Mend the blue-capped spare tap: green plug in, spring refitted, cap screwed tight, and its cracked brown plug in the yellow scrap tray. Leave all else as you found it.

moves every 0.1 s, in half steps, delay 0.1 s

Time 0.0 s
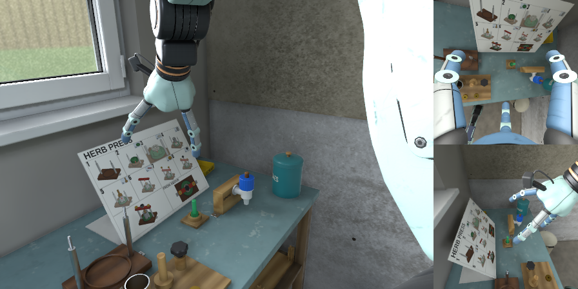C521 R471547394477585548589498546142t500418647i571541647m429541647e517449296

hold
B500499500
B501495502
B503490504
B505486506
B506481507
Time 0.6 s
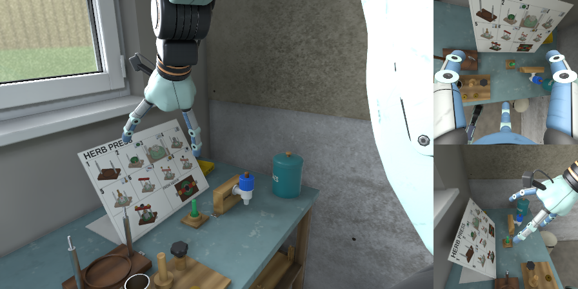C521 R472546395477585548588498547142t500418647i571541647m429541647e518449298

B508477508
B509474510
B510470511
B510467512
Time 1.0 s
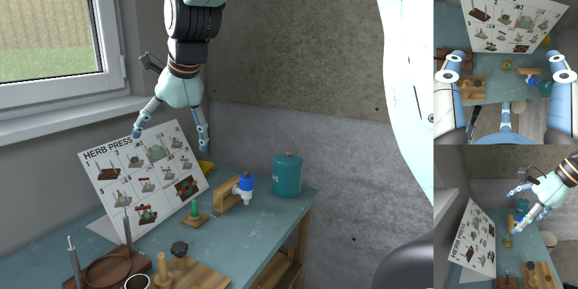C521 R475546402475585547587498549142t500418647i571541647m429541647e524449306

B511466513
B512464514
B512463514
B512463514
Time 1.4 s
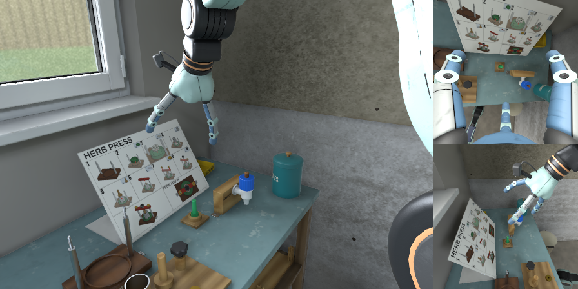C521 R480546412474585546585498552142t500418647i571541647m429541647e532449318

B512463514
B512465514
B511466513
B510468512
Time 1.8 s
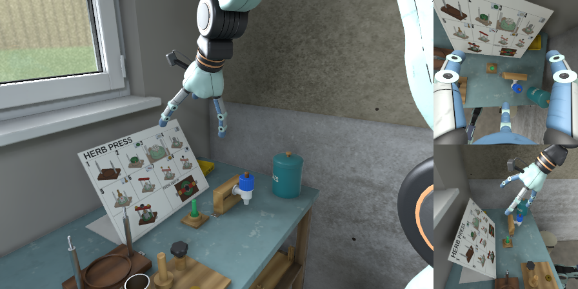C521 R485547423472585545583498556142t500418647i571541647m429541647e541449331

B509471511
B509474510
B508477509
B506481507
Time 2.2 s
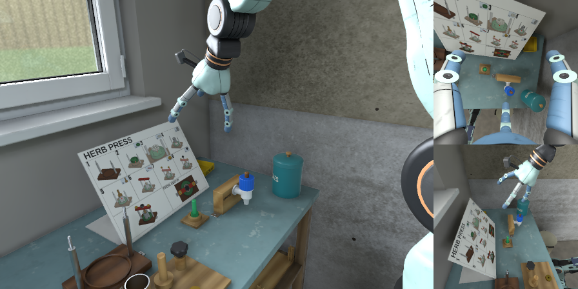C521 R488547432470585544581498559142t500418647i571541647m429541647e547449342

B504486505
B503491503
hold
hold
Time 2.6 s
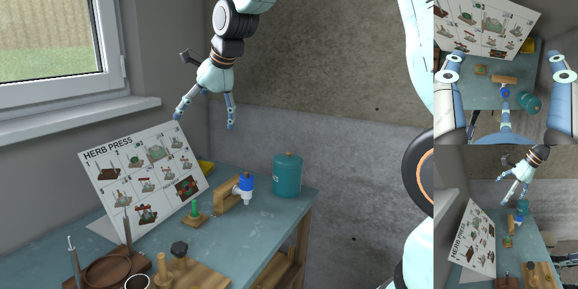C521 R490547437469585543580499560142t500418647i571541647m429541647e550449348

hold
hold
hold
hold
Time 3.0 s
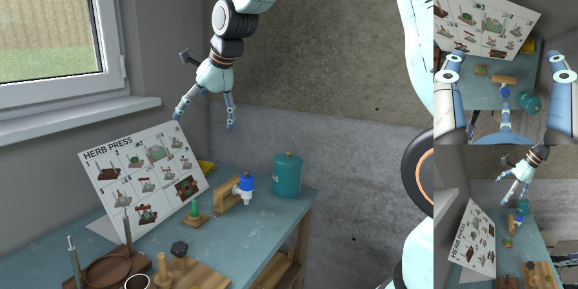C521 R490546437469585543580498560142t500418647i571541647m429541647e550449348

hold
R511512501491516504500t500507500i494497500m506497500
R522526501482534508500t500512500i490494500m510494500
R531540501474550510500t500511500i490494500m510494500
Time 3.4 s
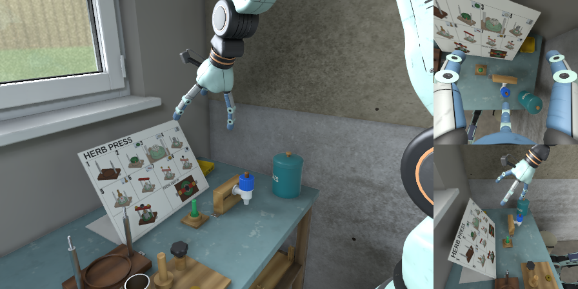C521 R490547437470586542583501556142t500420647i570540647m431540647e550449349

R538550501466562511500t500509499i491495499m509495499
R544556504463570509500t500506500i491495500m509495500
R545556505462574506500t500505500i490495500m510495500
R545556505462576502500t500505500i490494500m510494500
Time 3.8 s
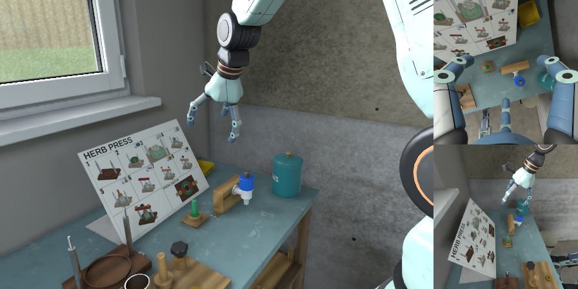C521 R499558437480593532598517514115t500433647i557533647m443533647e548452355

R545556505466576499500t500507500i490494500m510494500
R544554504469576499500t500508500i490494500m510494500
R540550502472570496500t500508500i490494500m510494500
R536544502478562495500t500508500i490494500m510494500
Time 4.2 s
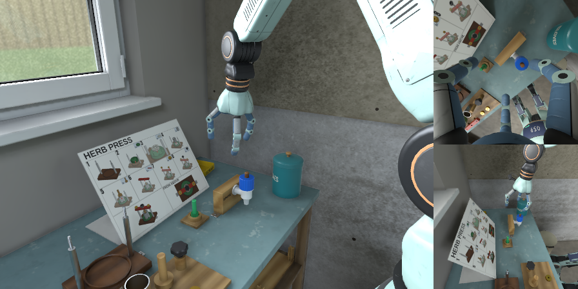C521 R509570438492599514588513454092t500441647i545526647m455526647e544458365

R531538501482554495500t500508500i495497500m505497500
R524532502489544496500t500509500i496497500m504497500
R518524501493534496500t500511500i496498500m504498500
R510512499497518498500t500501500i498499500m502499500
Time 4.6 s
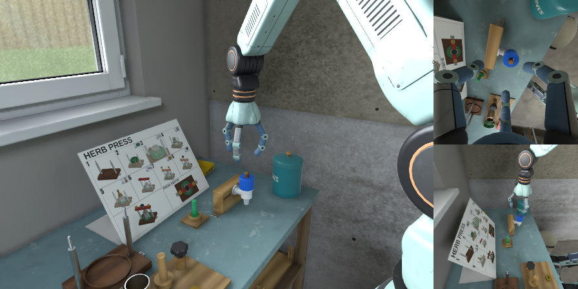C521 R516579438499600502562502421073t500451647i537521647m463521647e543463373

Rt500509498i486492496m514492496
Rt500505500i499499500m501499500
Rt500513498i486492496m514492496
R499504502t500501501i505503502m495503502
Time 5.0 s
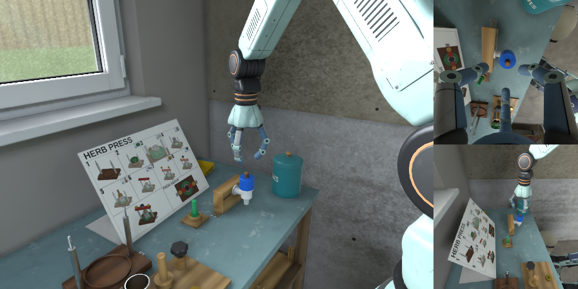C521 R517581438500600500555500417053t500460646i528516645m472516645e543464374

R505524503i505503501m495503501
R509548505498502499500
R509564505
R505568503500504500500
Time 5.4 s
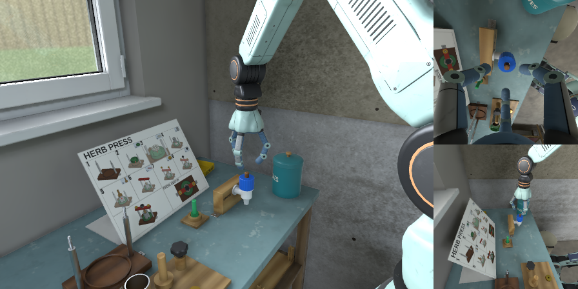C521 R518586438500600500555500416058t500462647i532518647m468518647e542467377

R504560500
R503546499502502501500
R500524500
hold
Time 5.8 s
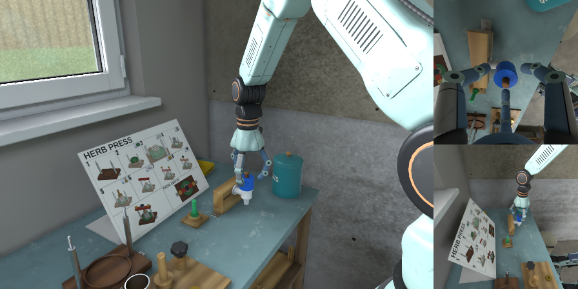C521 R519599439500600500553500415060t500461647i533519647m467519647e540473383

hold
R500500500
Rt500505500i496498500m504498500
hold
Rt500505500i496498500m504498500
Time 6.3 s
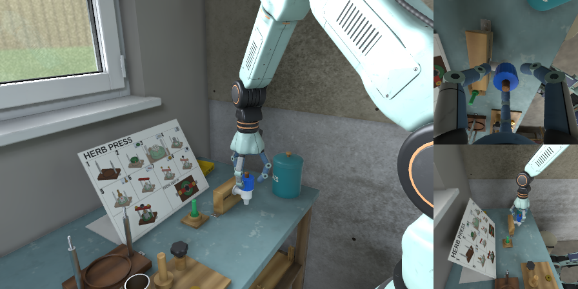C521 R519600439500600500553500415057t500464647i532518647m468518647e540473384

Rt500505500i496498500m504498500
Rt500505500i496498500m504498500
Rt500505500i496498500m504498500
Rt500505500i496498500m504498500
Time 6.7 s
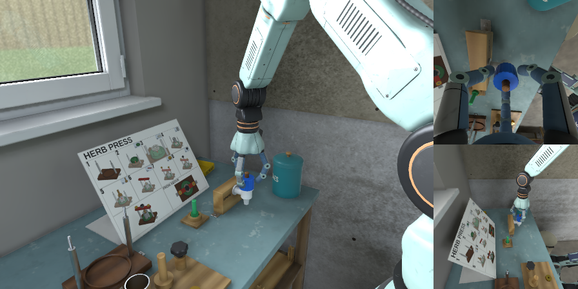C521 R519600439500600500553500415045t500470647i527516646m473516646e540473384

Rt500505500i496497500m504498500
Rt500501500i496497500m500499500
Rt500502499i499499499m502499499
Rt500515494i483490492m518489492
Rt500525488i472484483m530483483
R500500500500492500500t500526487i471483482m531482482
R500498500500454500500
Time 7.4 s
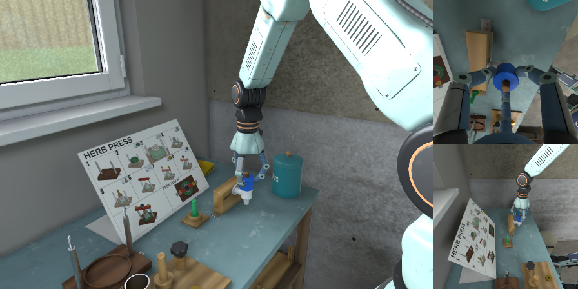C521 R519600439500600500553500415037t500474646i523513646m476514646e540473384

R500498500500412500500t500528485i469481479m533481478
R500498500500394500500t500530483i468476476m539482474
R499496497500388500500t500533481i467473473m543482470
R499496497500388500500
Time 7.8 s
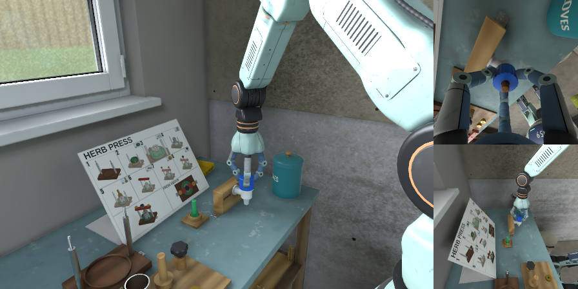C521 R519600439500600500589500454036t500475646i519516645m474511646e540473384

R501498498499388502500i465475472
R503496499499388502500
R503496499500388500500
R503498499500390500500
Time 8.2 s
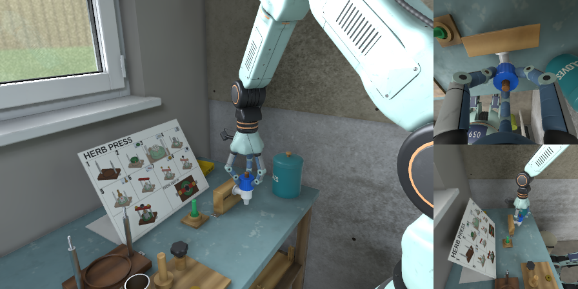C521 R519600439500600500593500536036t500474646i522514646m477513646e540473383

R502496501499390502500
R502496501499388502500
R502496501500388500500
R502496501500388500500
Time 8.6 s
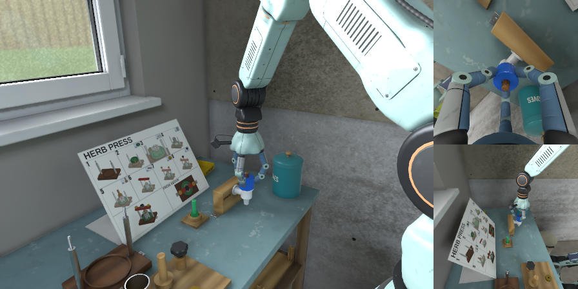C521 R519600438500600500536500593036t500474646i522514646m477513646e540473383

R502496501499388502500
R502496501499390502500
R501496503500388500500i464475471m539480471
R501496503500388500500
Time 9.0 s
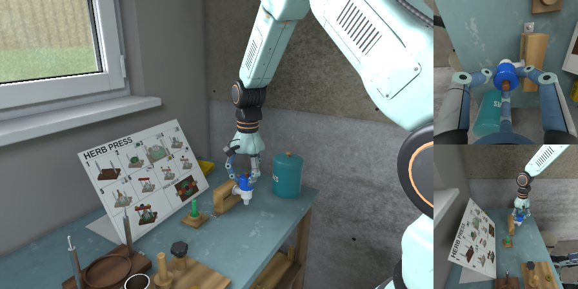C521 R519599438500600500455500589036t500475646i522514646m477513646e540473383

R501496503500390500500
R499496502500390500500
R500496500499388502500
R500496500499390502500i461478471m537477472
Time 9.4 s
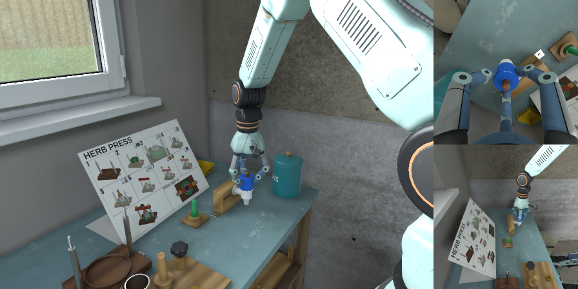C521 R519599438500600500404500527036t500475646i524511646m479515646e540473383

R500496500500388500500
R500496500500388500500m536475472
R500496500500388500500
R500496500499390502500
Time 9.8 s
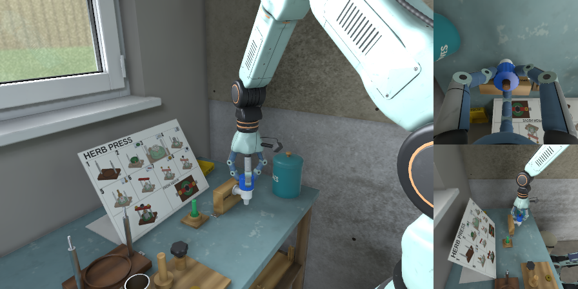C521 R519599439500600500416500447036t500475646i524511646m479516646e540473383

R500496500499390502500
R500494500500388500500
R501494498500396500500i461479471m536475472
R501496498499434502500
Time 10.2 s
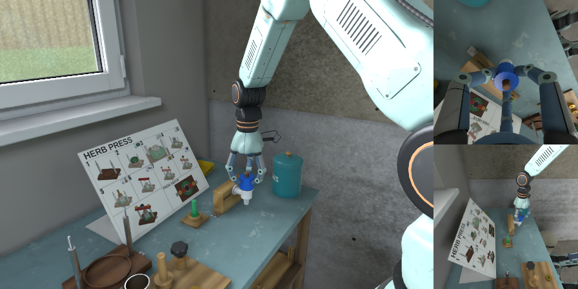C521 R519599439500600500482500402036t500475646i524512646m479515646e540473383

hold
R501496498500496500500
Ri461479471m536474472
R500500500
